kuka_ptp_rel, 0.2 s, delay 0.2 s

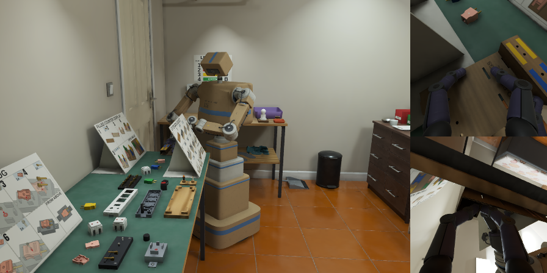R joints 43 19 -92 79 32 0 -59, 495 32 25, 67 74 -1, -71 64 -31, 0, tips 0 -6 145, 0 7 146. L joints 46 16 -66 100 7 -95 161, 516 142 21, 68 19 -70, 28 -96 0, 47, tips 0 31 146, 0 -32 147. Torso joints 415. Base. Camera 1580 1735 587, -61 -75 -24, -78 63 0

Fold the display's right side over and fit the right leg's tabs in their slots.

R: PTP_REL {A1 -0.59, A2 -0.66, A3 -0.14, A4 -1.25, A5 1.22, A6 1.35, A7 -0.97}
L: SET_index({index_x 0.0, index_y 1.0, index_z -0.9})
